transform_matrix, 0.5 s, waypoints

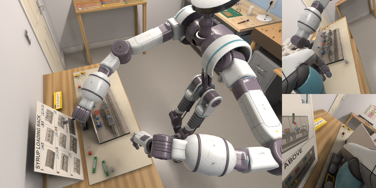R 830 -9 897, 0 -1 -100, 2 -100 1, 14, tips 24 34 133, 26 82 135, 8 54 93. L 542 400 1081, 0 0 -100, -42 91 0, 51, tips 22 -22 153, 30 -93 155, 6 -94 155. Base. Camera 686 809 1958, -21 -64 -74, -95 31 -1
right matrix: 1.000 0.023 -0.001 0.830 0.023 -1.000 -0.005 -0.009 -0.001 0.005 -1.000 0.897; gripper: 0.014; thumb: 0.024 0.034 0.133; index: 0.026 0.082 0.135; middle: 0.008 0.054 0.093
left matrix: -0.907 -0.420 0.002 0.542 -0.420 0.907 0.001 0.400 -0.002 0.000 -1.000 1.081; gripper: 0.051; thumb: 0.022 -0.022 0.153; index: 0.030 -0.093 0.155; middle: 0.006 -0.094 0.155
base: 0.000 0.000 0.000

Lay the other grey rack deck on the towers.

right matrix: 1.000 0.023 0.003 0.830 0.023 -1.000 0.003 -0.008 0.004 -0.003 -1.000 0.899; gripper: 0.006; thumb: 0.024 0.039 0.133; index: 0.026 0.077 0.135
left matrix: -0.907 -0.420 0.002 0.541 -0.420 0.907 0.000 0.400 -0.002 0.000 -1.000 1.081
